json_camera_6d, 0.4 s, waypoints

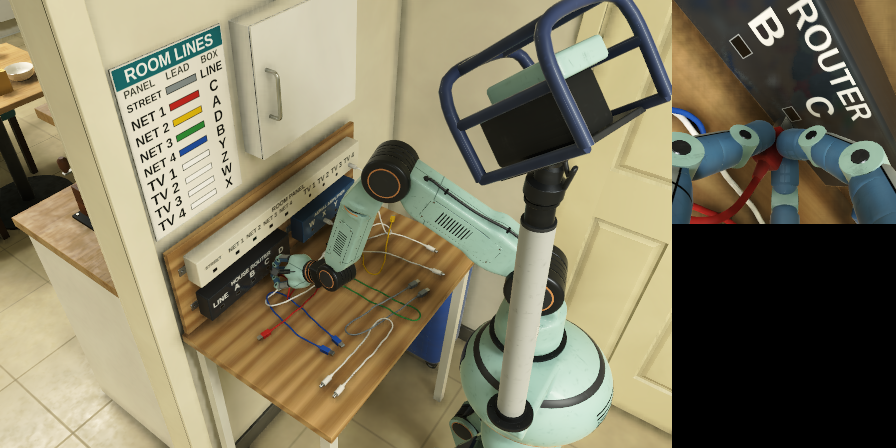R -164 129 1589, -66 3 75, 38 -85 37, 6, tips 0 -15 146, 3 2 144, -12 8 145. Base. Camera 1200, -1 -76 -64
{"arm": {"position": [-0.164, 0.129, 1.589], "rotation": [-0.647, -0.532, -0.546, 0.380, -0.846, 0.373], "gripper": 0.006, "thumb": [0.000, -0.015, 0.146], "index": [0.003, 0.002, 0.144], "middle": [-0.012, 0.008, 0.145]}, "base": [0.000, 0.000, 0.000]}

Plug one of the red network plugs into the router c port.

{"arm": {"position": [-0.170, 0.126, 1.593], "rotation": [-0.647, -0.523, -0.555, 0.380, -0.852, 0.361], "gripper": 0.000, "thumb": [0.000, -0.004, 0.141], "index": [-0.001, -0.001, 0.142], "middle": [-0.001, -0.003, 0.137]}, "base": [0.000, 0.000, 0.000]}
